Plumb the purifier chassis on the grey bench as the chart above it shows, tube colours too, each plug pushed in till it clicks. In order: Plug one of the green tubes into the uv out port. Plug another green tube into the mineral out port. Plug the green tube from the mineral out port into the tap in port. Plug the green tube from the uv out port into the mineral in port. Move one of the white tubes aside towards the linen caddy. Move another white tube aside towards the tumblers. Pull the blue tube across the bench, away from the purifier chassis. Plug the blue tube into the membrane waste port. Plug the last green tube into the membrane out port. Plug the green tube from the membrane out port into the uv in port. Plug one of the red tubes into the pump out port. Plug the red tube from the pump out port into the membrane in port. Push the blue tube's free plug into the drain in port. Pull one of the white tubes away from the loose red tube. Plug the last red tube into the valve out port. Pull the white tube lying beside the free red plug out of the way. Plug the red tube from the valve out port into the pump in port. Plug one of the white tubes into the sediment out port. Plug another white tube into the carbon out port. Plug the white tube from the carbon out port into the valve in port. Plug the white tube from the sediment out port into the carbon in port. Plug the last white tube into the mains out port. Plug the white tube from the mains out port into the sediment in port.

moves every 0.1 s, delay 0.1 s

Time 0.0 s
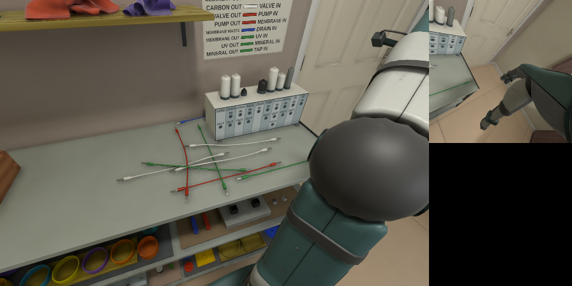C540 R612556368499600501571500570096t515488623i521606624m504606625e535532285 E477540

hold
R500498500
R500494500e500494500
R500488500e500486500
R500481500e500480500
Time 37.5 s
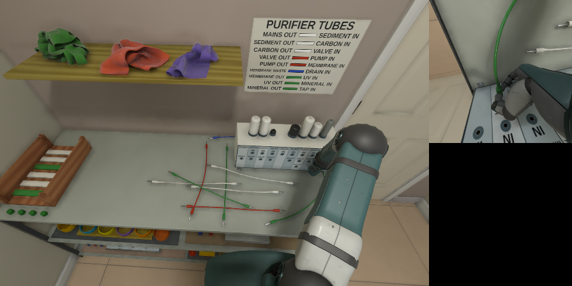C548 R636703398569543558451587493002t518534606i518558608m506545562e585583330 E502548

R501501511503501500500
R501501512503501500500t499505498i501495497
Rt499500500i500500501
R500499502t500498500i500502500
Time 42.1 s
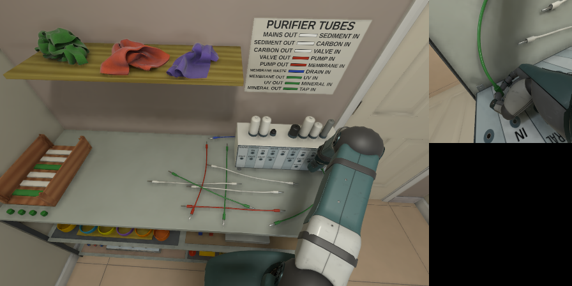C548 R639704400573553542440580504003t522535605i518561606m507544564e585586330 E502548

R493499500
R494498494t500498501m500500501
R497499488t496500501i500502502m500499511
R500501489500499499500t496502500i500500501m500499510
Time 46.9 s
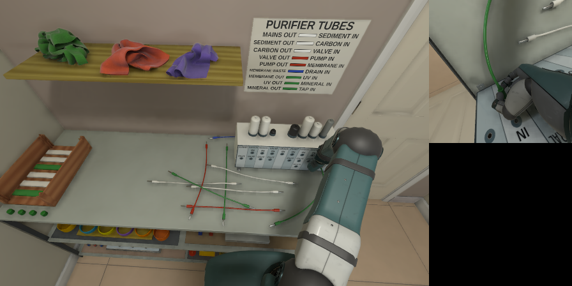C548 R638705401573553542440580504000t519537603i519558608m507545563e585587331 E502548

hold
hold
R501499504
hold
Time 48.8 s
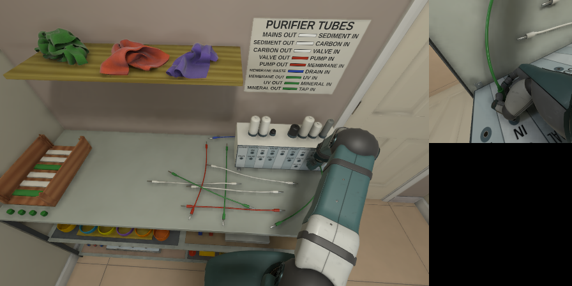C548 R638705403573554543440580503000t519536605i519557607m507545563e585588332 E502548

R500498501t500496501i500503500
R494493496t499494500i499505499m500499503
R485486490500501501500t499494501i499505500m500499506
R475481485503507503500t499497501i499505500
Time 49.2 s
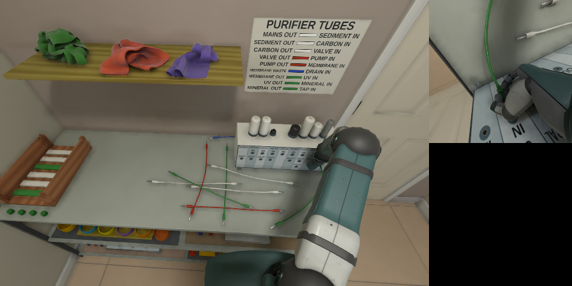C548 R637704402573553543440580503006t519532606i518562607m507544563e584586331 E502548

R467482481506514507500i499502501m500500506
R463492479508521510500m500500506
R461502478509525512500i500499500
R461507478509526513500
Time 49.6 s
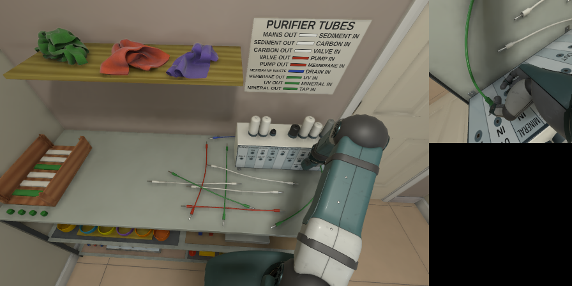C548 R625697395575556534436574521010t518529606i517566608m507543571e579574328 E502548

R461508478509526513500
R461509478510526514500
R461510478510526514500
R461509479510525514500
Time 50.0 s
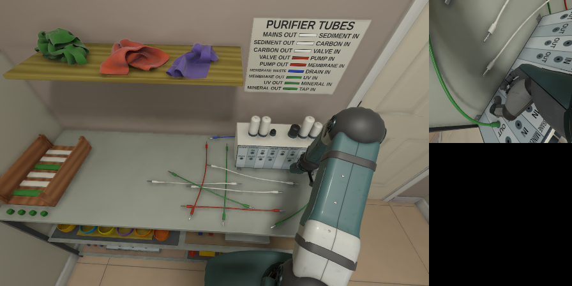C548 R609701384573567514438556554010t518529607i517565608m507543574e573569328 E502548

R460509479509525515500
R461509478509524516500
R461509478509524516500
R461509477509524517500
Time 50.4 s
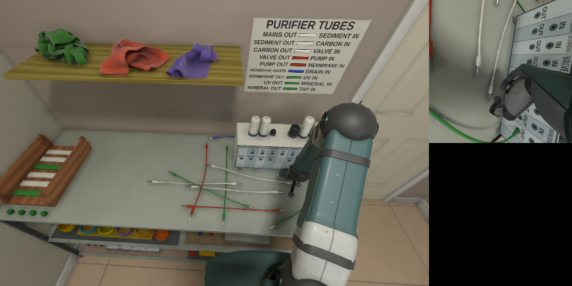C548 R592705375559581500453535581010t518529607i517565608m507543574e568567329 E502548

R460509477509524517500
R460510477509523518500
R460510478508522518500
R460510477508522519500
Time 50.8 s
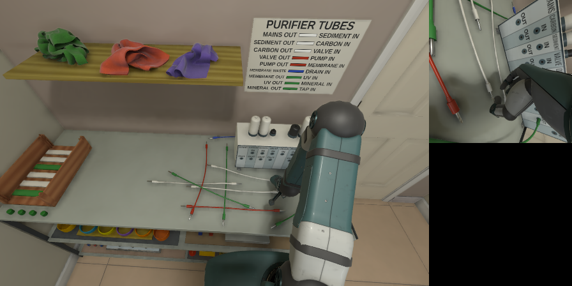C548 R575710365537593495478514597010t518529607i517565608m507543574e563568331 E502548

R460510477508522519500
R460510477507521520500
R460510477507519520500
R463510478506517519500
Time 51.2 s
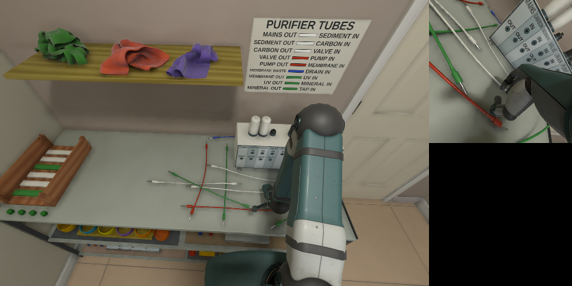C548 R558714355509600499507501600010t518529607i517565608m507543574e557573336 E502548

R468509481505515517500
R475506486503511513500
R482504491502507509500
R490502495501504505500
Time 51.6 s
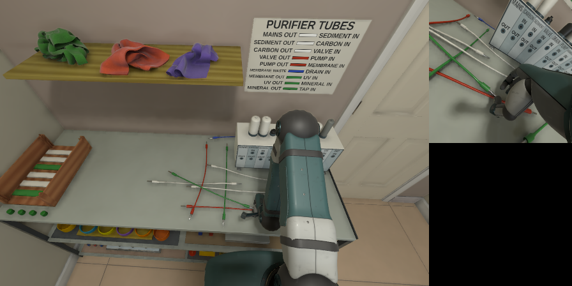C548 R544717347486599507528498596010t518529607i517565608m507543574e549582341 E502548

R495502497
R498501499500500501500
hold
hold
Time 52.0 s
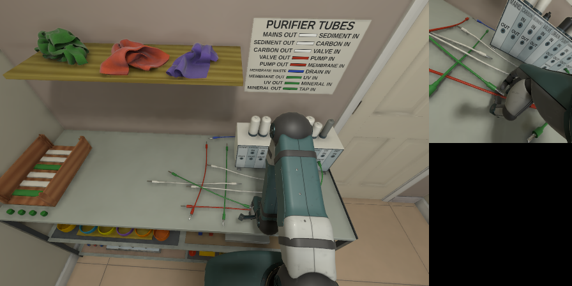C548 R541718346481598508531498595010t518529607i517565608m507543574e547584342 E502548

hold
R498503510495503503500
R495506520490507507500
R494508523488508507500
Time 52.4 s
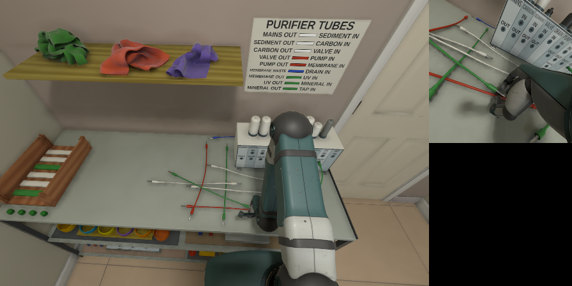C548 R540719349478597504534504594010t518529607i517565608m507543574e547583342 E502548

R494510520489507506500
R496511513493505504500
R498511506496502502500t500502500i500499500
R499507499t500504499i501496499
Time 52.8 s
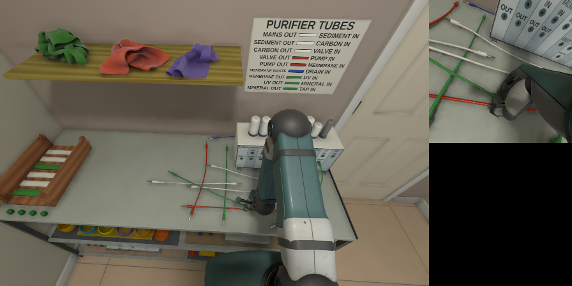C548 R538723355470595494542519589010t518529607i517565608m507543574e545581341 E502548

R499503497500497499500t500505498i501495498m500500498
R500501502500485492500t500505498m500500497
R501500509500471485500t500504499i500496499m500500497
R501500513502464481500t500504499i500497499m500500497
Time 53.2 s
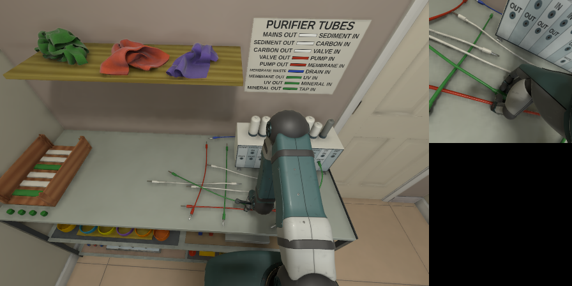C548 R538725356479597489530517594003t518534605i518560606m507544571e544582341 E502548

R500500513504464481500i500498500m500500497
R500500513506466481500t500502499m500500497
R500500512508469482500t500501500i500499500m500500497
R500500511510472483500t500500501i500499500m500500497
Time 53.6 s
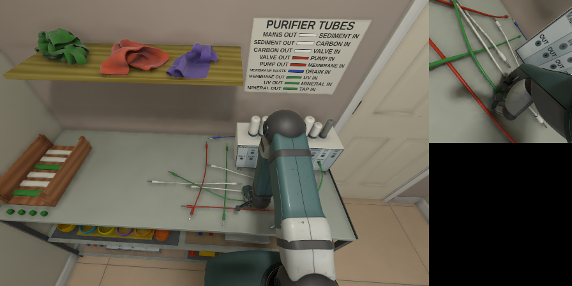C548 R539725361512599493484509598002t518535605i518560606m507544568e542581341 E502548

R500500511512475483500t500499500i500500501m500501499
R500501511513479485500m500500501
R500501510513483487500m500500503
R500500506508489491500t500500501m500500503
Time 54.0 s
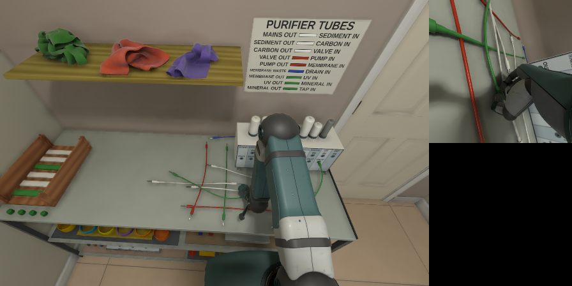C548 R540725367533593517452500588003t518534605i518560607m507544567e540586343 E502548

R500500502t500502500i500498499m500500503
R500502501t501510496i502491496
R500503500t501513494i502488494m500500499
Rt501513493
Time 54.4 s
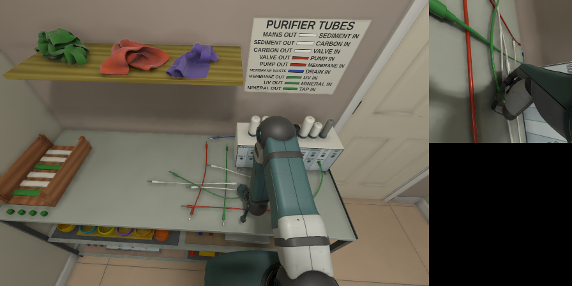C548 R540725368536590524447499585001t518535606i519559607m507544570e539588344 E502548

Ri502489494m500500497
Rt501513493i502488494
Rt502514492i503487493
Rt502515492m500500499
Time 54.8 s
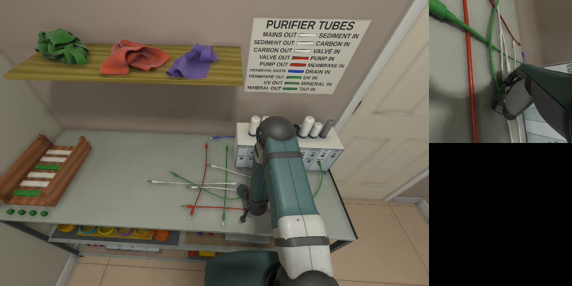C548 R540725368536590524447499585001t518535606i518559607m507544567e539589344 E502548

hold
R501504498500500500500
Rt503515492i496488494m500501499
hold
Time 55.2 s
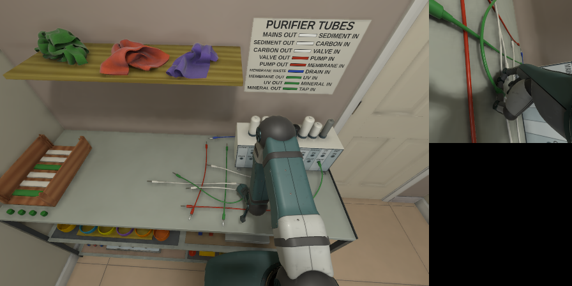C548 R540724369536590525447497585000t516537605i526557606m507544566e539588344 E502548

Rt504515492i496487493m500500499
Rt504516491i499485491m500500499
hold
Rt504517490i502483489
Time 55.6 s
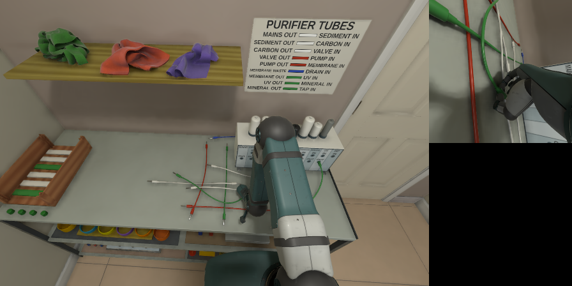C548 R540725368536590525447498585000t516537605i519559607m507544565e539589344 E502548

Rt504519489i504482489m500500499
hold
R502499500499501500500
R505489498498501500500t504520488i504481488m500500499
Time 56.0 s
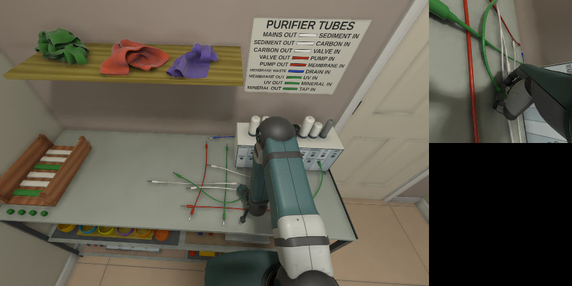C548 R540725368536590525447498585000t516537605i518559607m507544564e539589344 E502548

R511479494496503500500
R524472486490506500500t504521486i504480486
R537472479485510500500
R545475476482512500500
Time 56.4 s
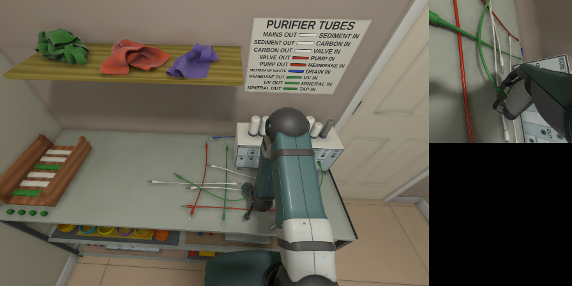C548 R547716364538592514452507588000t516537605i519559607m507545563e543579340 E502548

R549478474480513501500
R551479474480514502500
R552479476481513502500
R557480481483508501500
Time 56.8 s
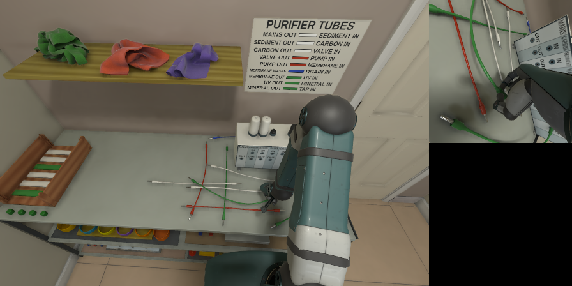C548 R566707352535592482469530590000t516537605i519559607m507544563e556563329 E502548

R561482487484503500500
R563485496487496499500
R563488503490490498500
R562490508492485497500
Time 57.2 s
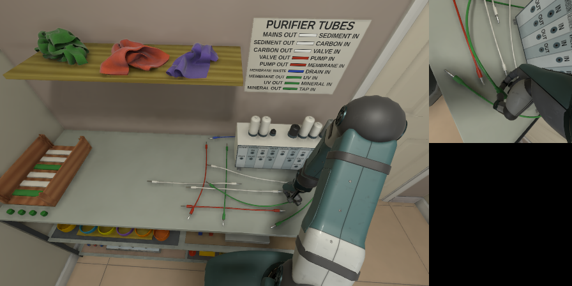C548 R589700348536586464469548582000t516537605i519559607m507544563e569557320 E502548

R561491511493482497500
R558492514494479497500
R553493518495476497500
R541497525495472497500
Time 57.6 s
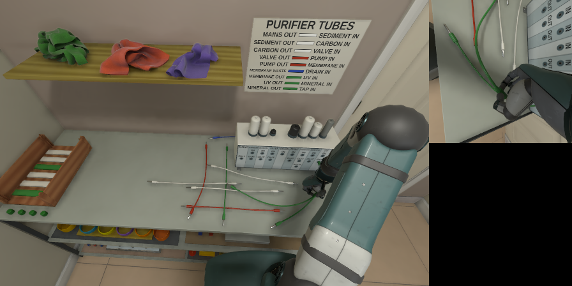C548 R614696353549581467451556566000t516537605i519559607m507544563e579560317 E502548

R528501532496468497500
R514505537497467496500
R504508540498467496500
R498510542499467496500
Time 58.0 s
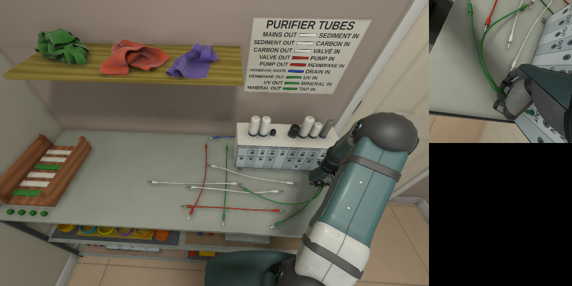C548 R625697368563577488430562536000t516538605i519559607m507544563e583567321 E502548

R497512541499468496500
R497514538499471496500
R498514534499477497500
R499511528500486498500
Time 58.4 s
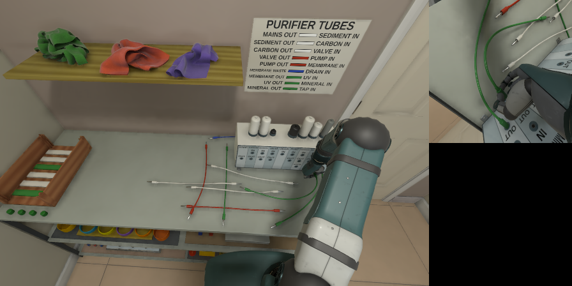C548 R624702385566574515425566502000t516538605i519559607m507544563e581577328 E502548

R500507521500494499500
R500503512500498500500t505520487m500501499
R500501505500499500500
hold
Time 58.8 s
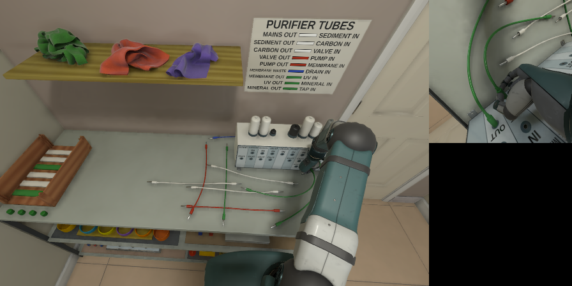C548 R624705393565573521426567495000t516537605i519559607m507545563e581584332 E502548

hold
hold
R500500500
hold
hold
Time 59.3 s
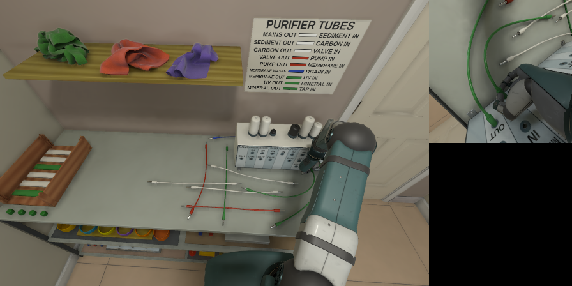C548 R624705393565573521426567495000t516537605i519559607m507545562e581584332 E502548

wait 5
R502498501
R505496501
R504497501500501500500
R502499501
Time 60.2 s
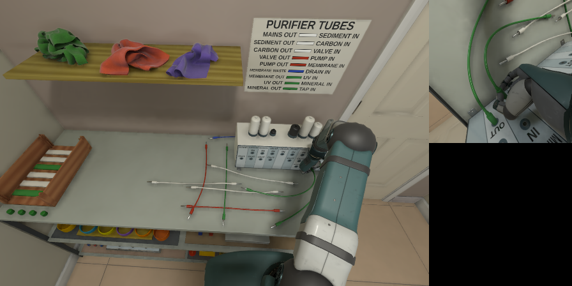C548 R625704394565573521426567495000t516537605i519559607m507545562e581584332 E502548

R500500502
R500500502
R500500503500499500500
R500500505
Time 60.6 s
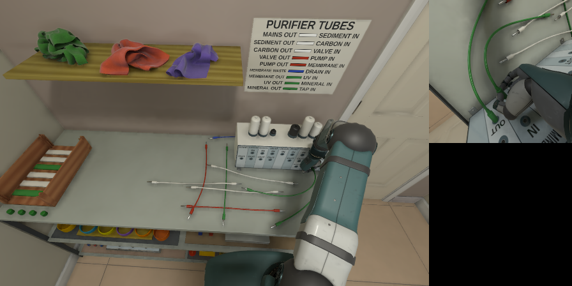C548 R626704394565573520426567496000t516537605i519559607m507545562e581585332 E502548

R500500505
R499500504
R499500503
hold
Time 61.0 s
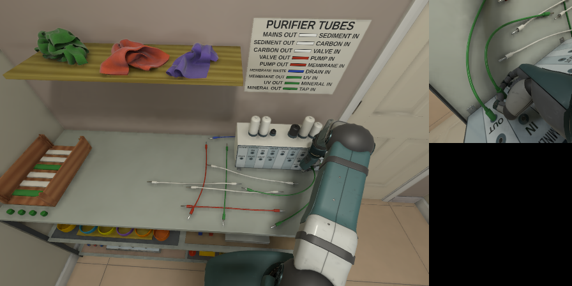C548 R626704396565573521426567495000t516537605i519559607m507545562e581586333 E502548

hold
hold
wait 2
R498501502504505499500
R497502505508510498500
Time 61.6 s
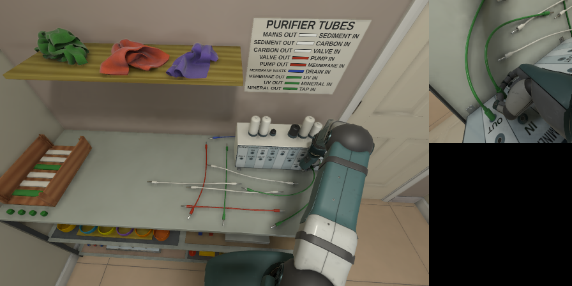C548 R625704397565573521426567495000t517537605i519559607m507545562e581586333 E502548

R498501509507509499500
R499501510504505500500t503516491i502484490
R500500507502502500500t501506497i500494497
Rt500499500i500501500
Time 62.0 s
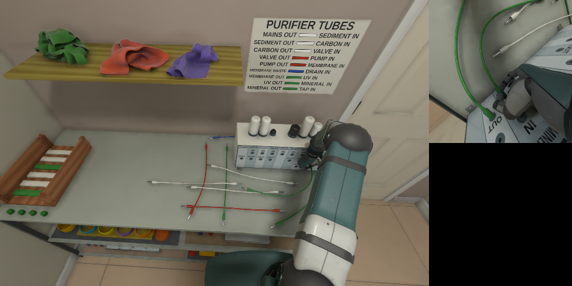C548 R625705399568570519427568509000t517537605i520559608m507545562e580586334 E502548

R500499500t500497500i500503500
Rt500495500i500505500
R498500500t501493501i499504499m500499505
R497500499500499500500i499504500m500498507
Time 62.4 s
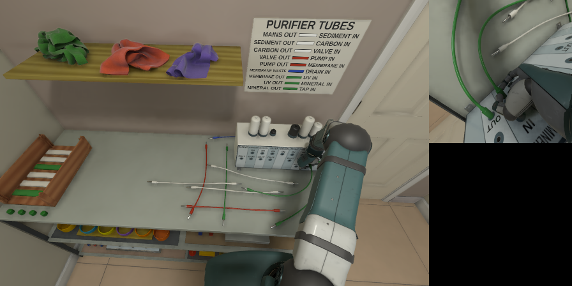C548 R625704400569570519428568510004t517534605i519562608m507545562e580586334 E502548

R497500496504493496500i499501500m499499508
R498500492507487492500m499499507
R499500489508485490500
R499500490508486490500m500500503
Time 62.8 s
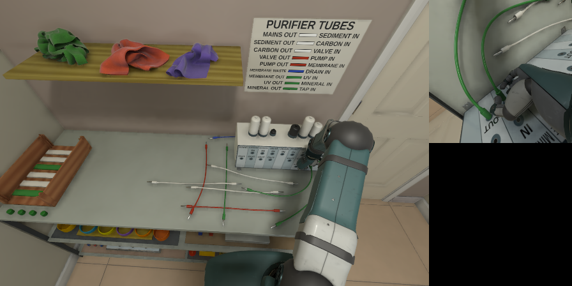C548 R624704398570565529431572507010t517529606i518565608m506544571e579583332 E502548

R500501494505492493500t500503499i500498499m500500501
R502502497t500505500i500495500m500500501
hold
Ri500496501
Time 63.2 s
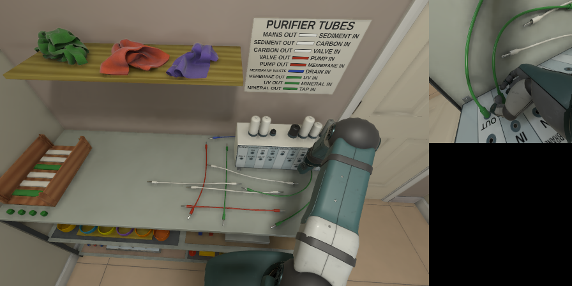C548 R624704396572555543437578504007t517531606i518563607m506543574e579580331 E502548

Ri500495500
Rt500501500i501495500
Rt500502500i501495500
Rt500503500
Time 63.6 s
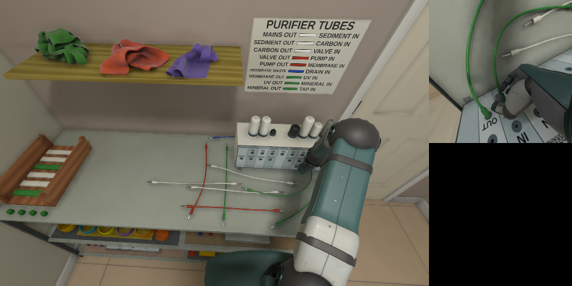C548 R624704396572555543437578504001t517534606i518558608m506543574e580580331 E502548

Rt500503500i500501500
Rt500499499i500498499
Rt501508495i502490494m500500498
Rt502516490i503482489m500500497
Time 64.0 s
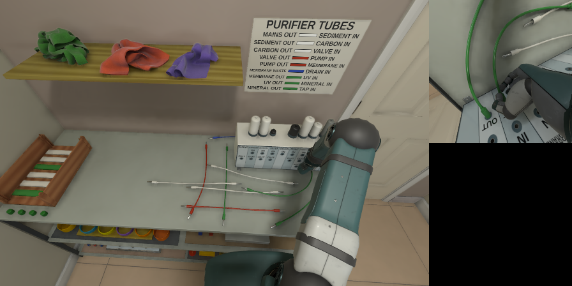C548 R624704396572555542437578504000t517536607i519557608m506543574e579580331 E502548

Rt503521486i504479484m500500497
Rt502519488i503481487m500500497
R500500500t502516491i503484490m500500497
R501500500t501512494i502488493m500500497
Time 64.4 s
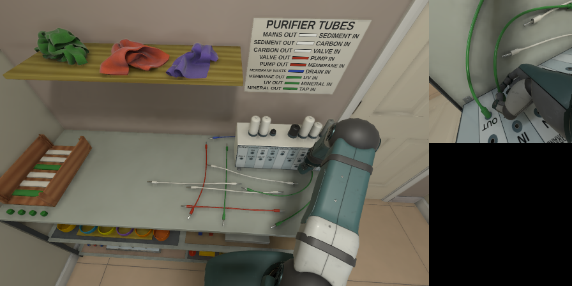C548 R624705396572555542437578504000t518537605i519554607m506543571e579580331 E502548

Rt501510495i502490494m500500497
Ri502489494m500500497
R500500502m500500497
R500500504
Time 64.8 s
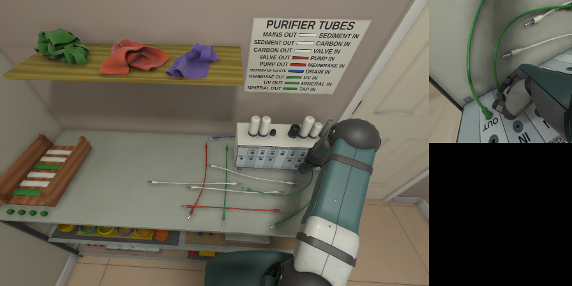C548 R625705396572555542437578504000t518537606i519554608m506543567e580580331 E502548

R501499506t501511494i501488493m500500497
R502499509t502514492i502486491m500501498
R502499510t502516491i502484490
R502499511t502518489i503482488m500501499
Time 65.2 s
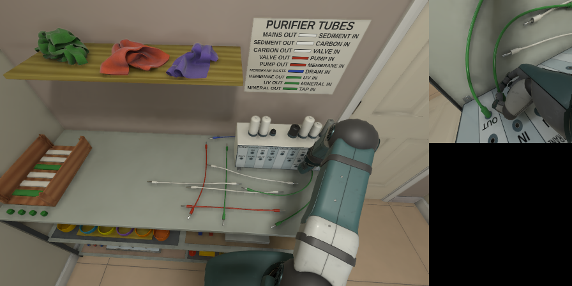C548 R625705398571556542437578504000t518537605i520554608m506544564e580581332 E502548

R502498513t502520488i504481487m500501499
R502499512500500500500t503521487i505479485
R502498510
R502498510
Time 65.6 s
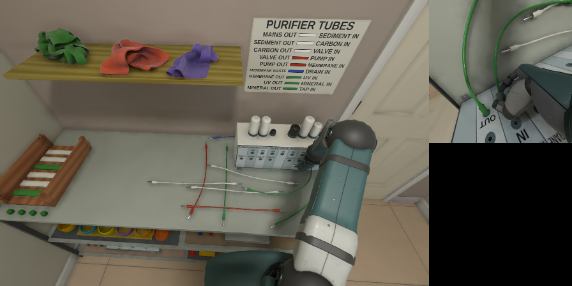C548 R625705400571556542437577503000t518537605i519554607m506545563e579582332 E502548

hold
hold
R502498505
R502498501t501515492i503487491m500500502
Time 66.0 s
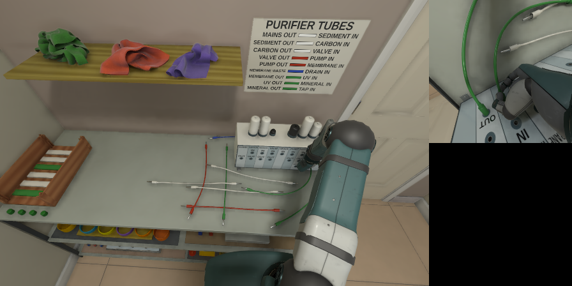C548 R625705401571556542437577503000t518537605i519553607m506545562e579583333 E502548

R502498500t500502499i500500498m500499507
R500497500t500493501i499510500m500497508
R494492497t500491502i499511500m500499508
R486486493501501501500t500490502i499511500m500500505
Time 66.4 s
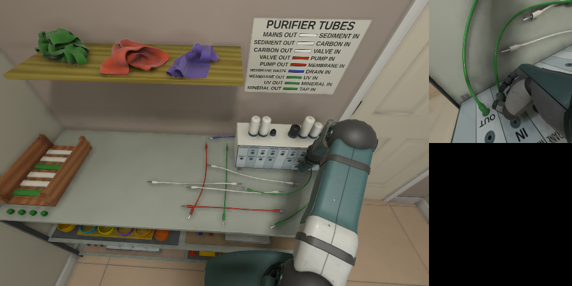C548 R625704399571556543437578504001t518535605i518559607m506543569e579582332 E502548

R476482488503508504500t499495501i499505501m500501504
R469482486506516508500t500499500i500501500
R466492487508523511500i500498500
R465503488510527513500
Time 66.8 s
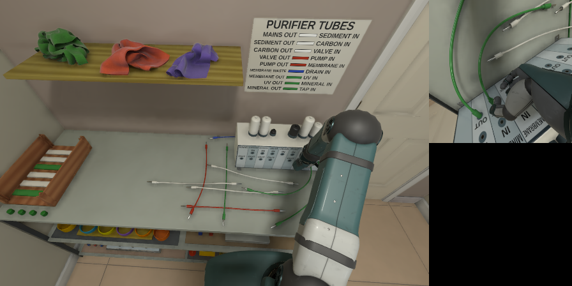C548 R614697394573559535433572519012t518528607i518566608m506543574e575572329 E502548

R466509488510529514500i500499500
R465510488510528515500
R465510488510528515500
R465510488509528516500
